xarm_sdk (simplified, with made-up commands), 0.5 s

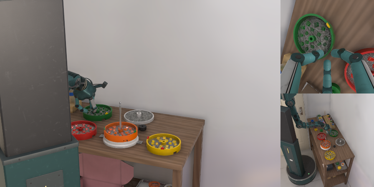R 348 -380 60, 23 -29 -93, -58 73 -37, 20, tips 0 -18 152, 17 10 153, -15 9 153. Base. Camera -1288 316 830, 80 -47 -37, -50 -86 0
arm.set_servo_cartesian([347.7, -379.8, 60.2, -158.5, -0.1, -141.2])
arm.set_gripper_position(116)
arm.move_thumb(0.0, -18.1, 152.3)
arm.move_index(16.6, 9.6, 152.6)
arm.move_middle(-15.5, 8.9, 152.7)
base.move(0.0, 0.0, 0.0)

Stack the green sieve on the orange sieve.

arm.set_servo_cartesian([347.5, -379.7, 26.6, -158.6, -0.1, -141.2])
arm.set_gripper_position(135)
arm.move_thumb(0.0, -20.1, 152.3)
arm.move_index(17.6, 9.6, 152.6)
arm.move_middle(-17.5, 9.9, 152.8)
base.move(-0.4, 0.0, 0.0)
